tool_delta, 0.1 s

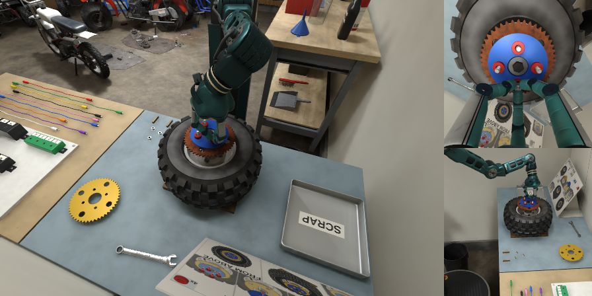R -17 397 373, 1 100 0, 100 -1 -7, 7, tips 0 -11 152, 10 6 151, -11 6 152. Base. Camera 615, 1 77 64, 100 -1 0

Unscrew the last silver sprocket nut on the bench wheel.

R501500500500500446498t500518489i478488484m523487484 B500500500
